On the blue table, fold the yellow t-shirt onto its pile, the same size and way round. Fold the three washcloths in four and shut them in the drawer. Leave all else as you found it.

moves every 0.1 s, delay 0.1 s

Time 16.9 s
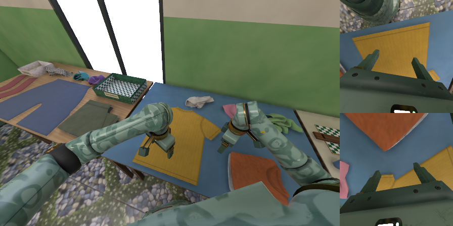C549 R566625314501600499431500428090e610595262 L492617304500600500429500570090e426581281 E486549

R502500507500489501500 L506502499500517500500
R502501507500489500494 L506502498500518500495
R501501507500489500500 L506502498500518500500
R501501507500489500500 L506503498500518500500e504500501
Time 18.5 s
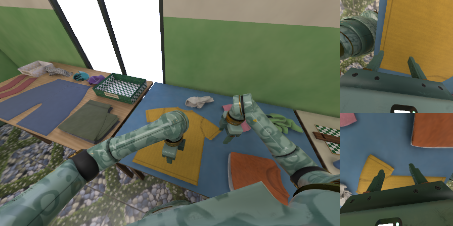C549 R569627327500600499497499400067e606596270 L504623301500600500531500595067e438587278 E486549

R501502507501488500500 L508504497500517500500
R501502507500488500493 L508504497500518500493
R501501507500487500500 L507504497500518500500
R501501507500487500497 L507504497500518500497
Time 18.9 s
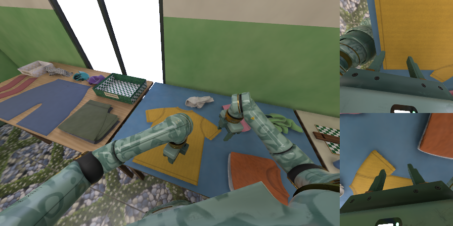C549 R569628330500600499516499401060e605596271 L507625300500600499556501583060e441589277 E486549

R501502507500487500500 L508504496500518499500
R502503507500487500497 L508505495500518499496
R501503507500487501500 L508506495501518500500
R500504507500486501496 L509506494500517500497e506501499
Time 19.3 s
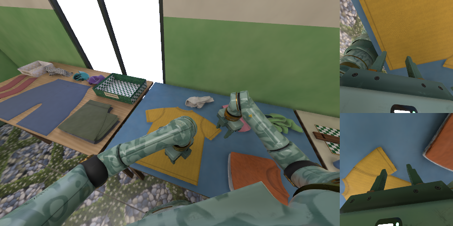C549 R570629334501600499536499407054e604596273 L510627299500600499577500564053e444591275 E486549

R501505507501486500500 L509507492500517500500e505501498
R501506507501486500497 L509507492500518500496
R500507506500486500500 L510508490500518499500
R500508507500485500496 L510509489500518499496
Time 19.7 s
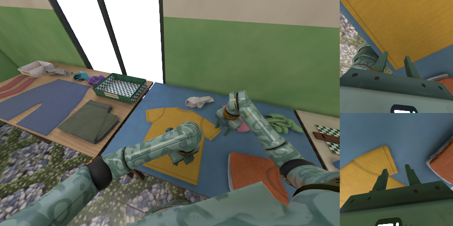C549 R570632337500600499555499417047e602597274 L514630296499600500591501541046e448592274 E486549

R500508507500485500500 L510510489500518500500
R500508507501485500496 L510510489500518500496
R500509507501485500500 L510510487500518500500
R499509508500485500496 L510510487500517499496
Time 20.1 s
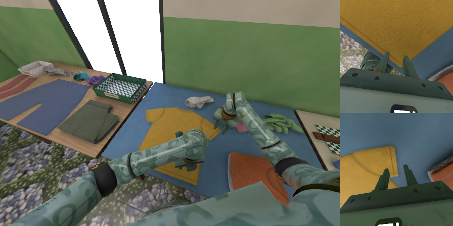C549 R570636340500600499573499432039e599598276 L519635291500600499599500514038e451595270 E486549

R499510507500485501500 L511510487500517499500e508508490
R500510507501485501500 L511511487500518500500e509507490
R500510507501485500500 L511511486500518500500
R499509507500485500495 L510510487500517500494
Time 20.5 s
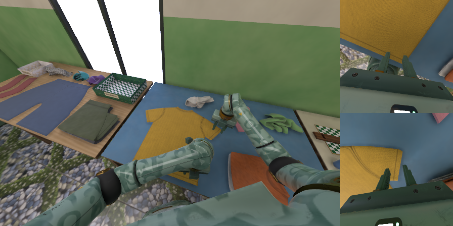C549 R570640343500600499587500450035e596600277 L524639285500600499599500487034e455597266 E486549

R500507505500489500500 L508508490500513499500
R500504503501493500500e493504500 L505505493500508499500
Re494503499
R500500500500499500500 L500500499500501500500
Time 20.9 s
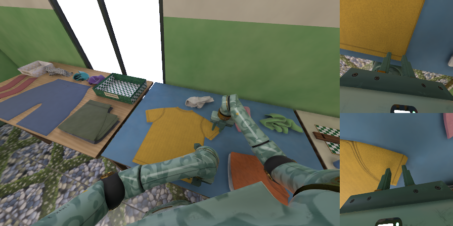C549 R570643346500600499594500466030e592601278 L527643281500600500595500468028e457598264 E486549

hold
hold
hold
R500501499 L500501498
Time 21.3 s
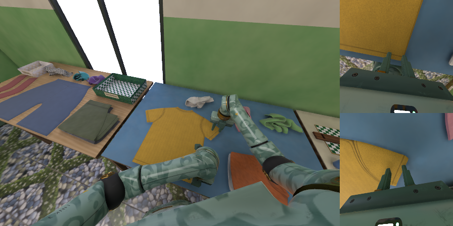C549 R570644346500600499595500467030e592601278 L527644281500600499594500467028e457598264 E486549

R500503499e495504498 L500504497
R501505500e492506497 L500505497
R501505500e492505497 L499505498
R501505500e493504497 L499505498
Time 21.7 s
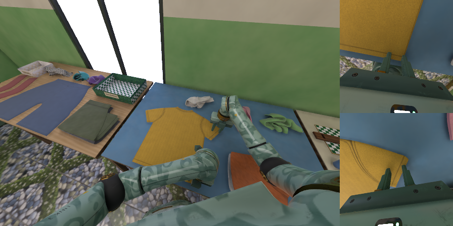C549 R570645346500600499594500467030e590603277 L527645280500600500594500467028e457599264 E486549

R500505499e493504498 L500505498
R500505499e493505498 L500505499
R500505500e493505498 L500505500
R500505500e492504498 L500505500
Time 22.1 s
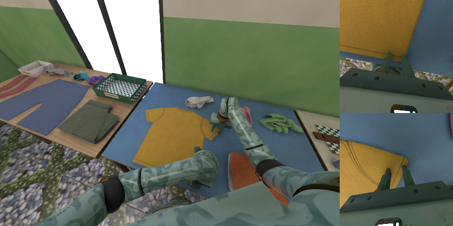C549 R571647346500600499594500467030e587605276 L527647280500600500594500467028e457599263 E486549

R500499500e502499500 L500499500
hold
hold
hold
